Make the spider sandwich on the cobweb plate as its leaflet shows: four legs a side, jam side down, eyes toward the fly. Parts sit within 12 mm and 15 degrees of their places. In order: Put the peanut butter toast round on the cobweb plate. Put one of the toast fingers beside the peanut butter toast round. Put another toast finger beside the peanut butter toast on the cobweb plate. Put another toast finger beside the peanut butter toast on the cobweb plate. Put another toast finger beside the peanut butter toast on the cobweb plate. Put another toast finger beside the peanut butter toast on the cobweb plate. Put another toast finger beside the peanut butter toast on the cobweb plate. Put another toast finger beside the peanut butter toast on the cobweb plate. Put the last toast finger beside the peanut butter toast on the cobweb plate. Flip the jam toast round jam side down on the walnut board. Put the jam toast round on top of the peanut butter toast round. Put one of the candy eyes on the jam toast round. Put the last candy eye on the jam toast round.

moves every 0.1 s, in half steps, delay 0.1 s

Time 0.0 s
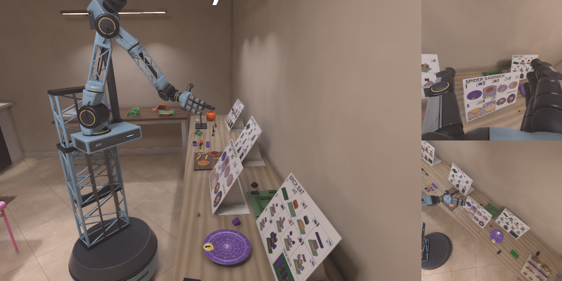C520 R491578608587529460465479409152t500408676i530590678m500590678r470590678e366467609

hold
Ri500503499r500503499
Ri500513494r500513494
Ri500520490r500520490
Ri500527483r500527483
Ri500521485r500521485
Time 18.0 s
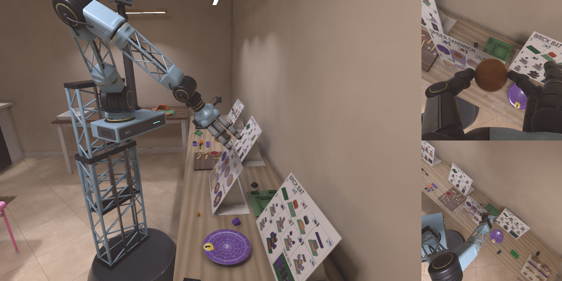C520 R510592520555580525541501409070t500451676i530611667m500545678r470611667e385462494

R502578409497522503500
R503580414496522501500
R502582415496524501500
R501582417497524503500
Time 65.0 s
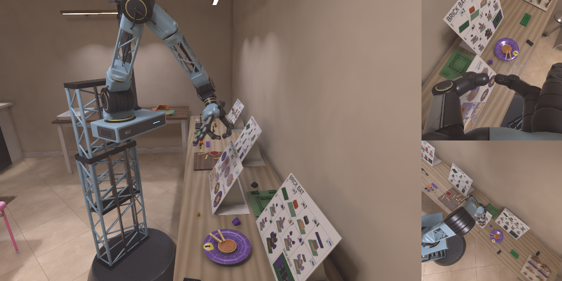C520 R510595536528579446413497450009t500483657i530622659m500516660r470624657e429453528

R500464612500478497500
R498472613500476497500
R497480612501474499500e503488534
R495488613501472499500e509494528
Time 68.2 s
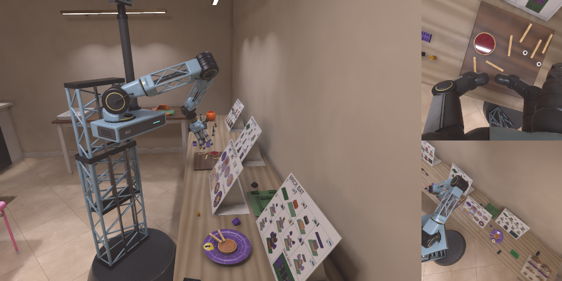C520 R482663691534594508532496405009t500483657i530622659m500516660r470624657e493522606

R486566543497494509500
R490554533499494507500
R495538520
R496524510
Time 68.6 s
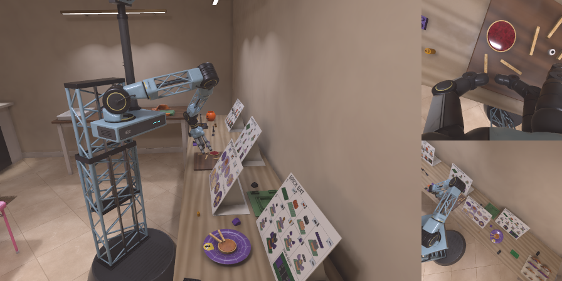C520 R479677700526596506537496407009t500483657i530622659m500516660r470624657e493535615

R497512503
hold
hold
hold
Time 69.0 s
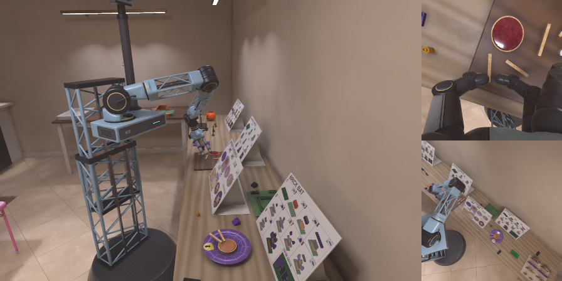C520 R479681702526596507538496407009t500483657i530622659m500516660r470624657e493538617

hold
R500506500t500498501m500502500
R500512500499498501500t500495501m500505500
R499524501t500495500m500504500
R500530503
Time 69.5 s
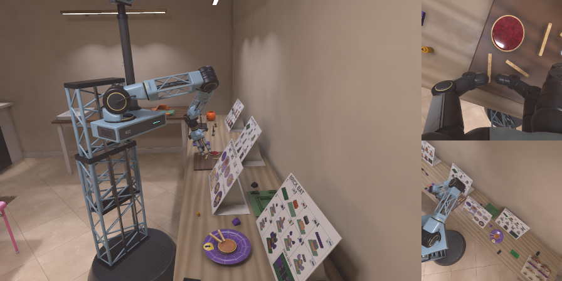C520 R479682702525597507538496408013t500481658i530622659m500517660r470624657e493539617

R500536503
R500534503
R499528501
R500520500
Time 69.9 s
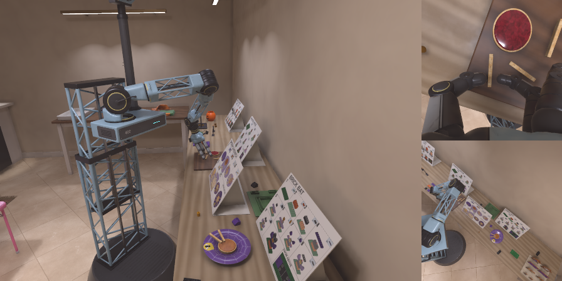C520 R479689702525597506538496408019t500478658i530622659m500520660r470624657e493544619

R500512500
R499508499
hold
hold
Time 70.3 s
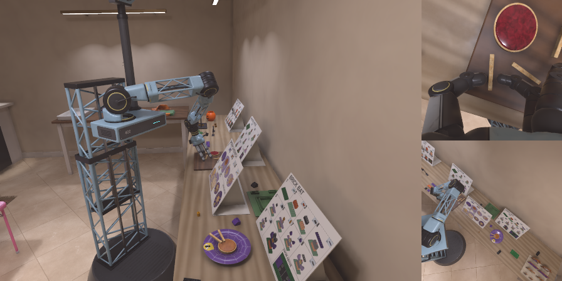C520 R479692702525597506538496408018t500478657i530622659m500520660r470624657e493546620

R499502499t500504501i500502498m500496500
R499500499t500505501m500495500
Rt500505501m500495500
Rt500504501i500503497m500495500
Rm500495500
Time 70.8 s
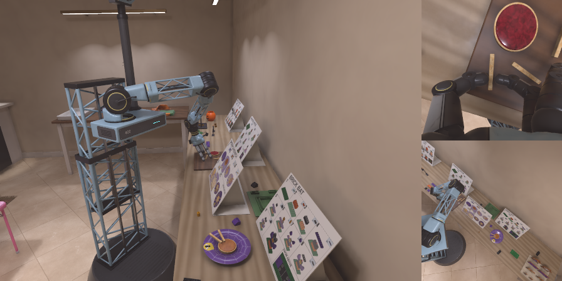C520 R479692702525597506538496408009t500483657i530621660m500515660r470624657e493546620

Rt500503500m500495500
Rt500499500m500499500
Rt500501499i500502498m500497498r500497502
Ri500498502m500496497r500493506
Rt500503499i500495504m500495498r500493506
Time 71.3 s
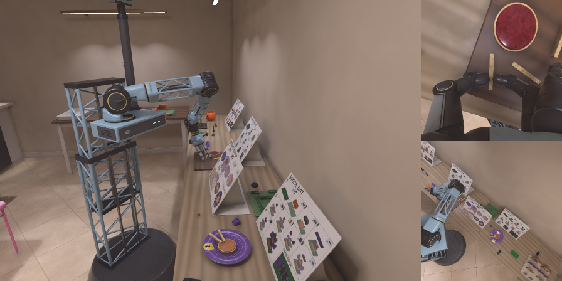C520 R479692702525597506538496408004t500484657i530619662m500512660r470623659e493546620

R500498500i500494504r500492506
R500494500i500495504m500496498r500492506
R500486500t500503499i500494504m500495498r500492506
R499476501503500500500i500493504r500492506e503488489
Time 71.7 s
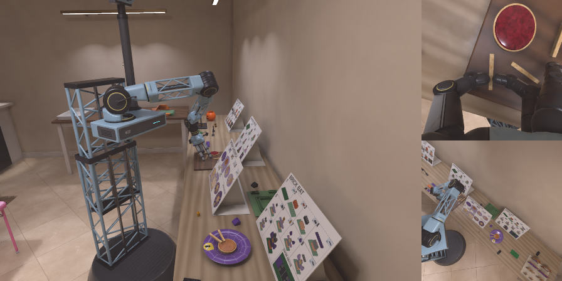C520 R479691702525597506538496408003t500484658i530614666m500511660r470618662e493545620

R500464500i500496502r500492505e503482486
R501460499i500495503r500492505
R500464500i500494504r500492505
R497476500r500493504
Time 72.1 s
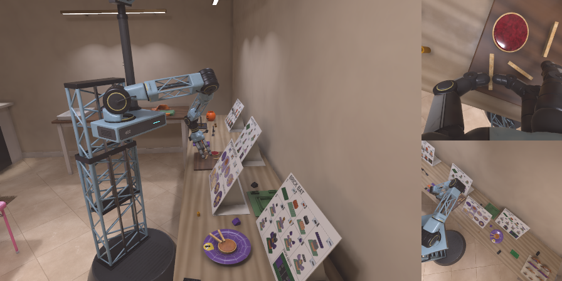C520 R479684702525597507538497408003t500484658i530606671m500511660r470608669e494541617

R500486500i500497502r500493504
hold
hold
hold
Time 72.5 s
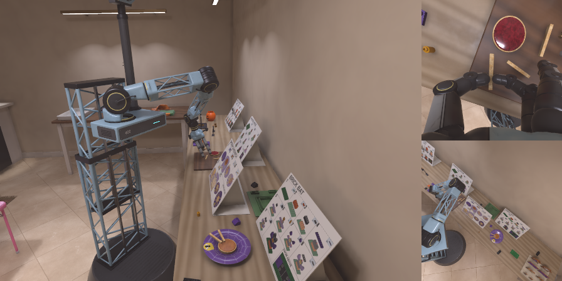C520 R479682702525597507538497408003t500484658i530602673m500511660r470600674e494539617

R500496494i500501499m500496498r500501500
R501490490501502499500i500502498r500502499
R503480477501508496500r500503498
R502474463503512491500t500502499i500503498m500497498r500504498
R507464445503516489500i500503498r500505497
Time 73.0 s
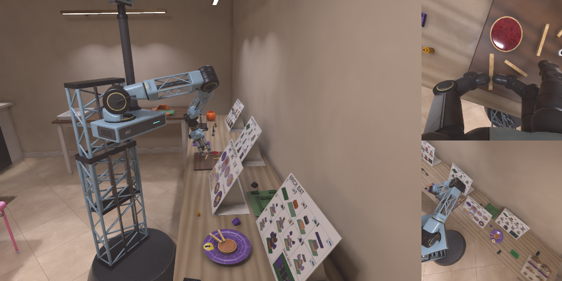C520 R479680700526596507536497407003t500484658i530603672m500511660r470602673e494537615

R508458429506520486500i500503498r500504498
R511452412504526484500i500503498r500503498
R512448402504530482500i500503499r500503498
R513446395501532482500i500502499
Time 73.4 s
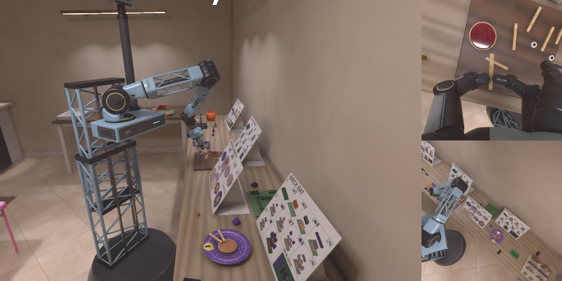C520 R481672687536593506523497403003t500484658i530607670m500511660r470607670e495529607

R513446395501532484500i500501499r500502499e499458443
R515446394500532486500
R516446392498532487500i500501499
R516446395498532487500
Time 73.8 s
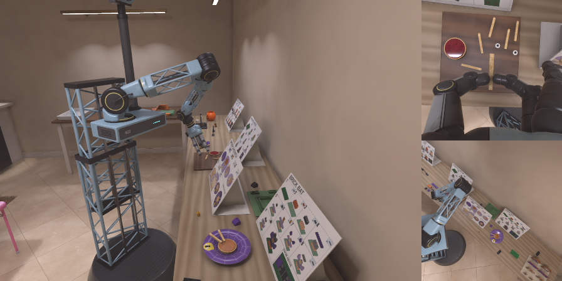C520 R484661666547589499501498400003t500484658i530609669m500511660r470610668e495519595

R515444397498532490500
R515442397497530492500
R517440397497530492500
R516440398497528492500e474440430
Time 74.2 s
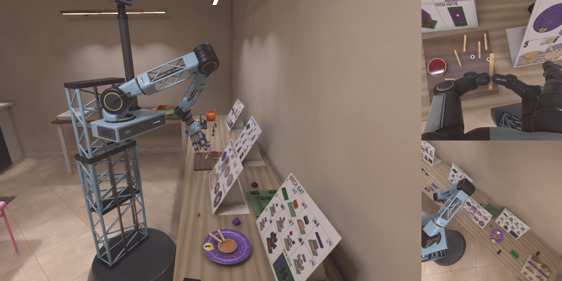C520 R487649645551585489480499402003t500484658i530609668m500511660r470610669e492508582

R516440398497528494500
R516438398497528494500
R516436398497530494500
R515438399497528497500
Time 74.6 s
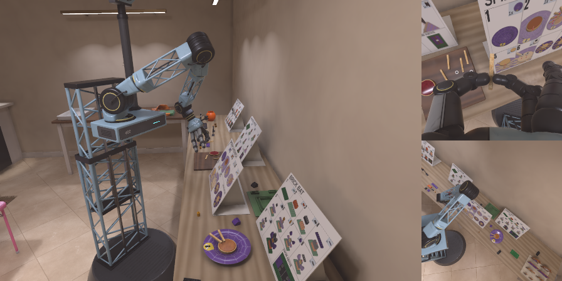C520 R491635621552582477459500409003t500484658i530609668m500511660r470610669e483491563

R517438399497528497500
R517436399497528497500e433430428
R517436399497528497500e427432429
R516438398499528499500
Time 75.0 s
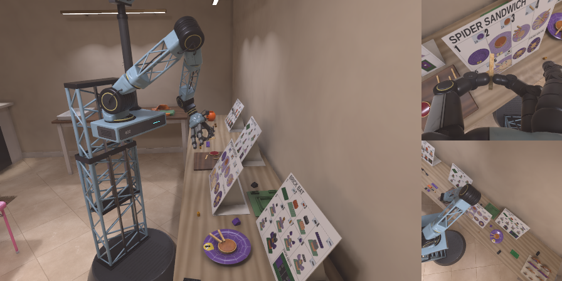C520 R494624603549581468444500417003t500484658i530609668m500511660r470610669e473480552

R517442397499528501500
R517442397499526501500
R519444395499526501500
R519448392500528500500e413450454
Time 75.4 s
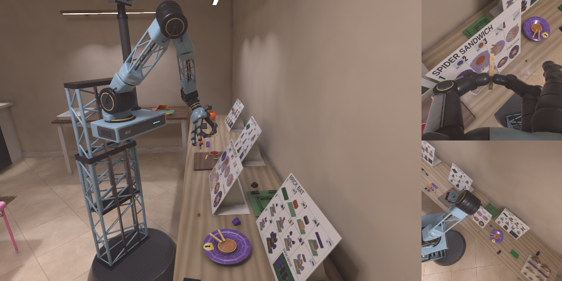C520 R497612583542581459430500429003t500484658i530609668m500511660r470610669e456467539

R517454391501528501500e420460455
R517462388501528504500e427470460
R519468387501528504500e437478464
R519478387503530503500e450490462
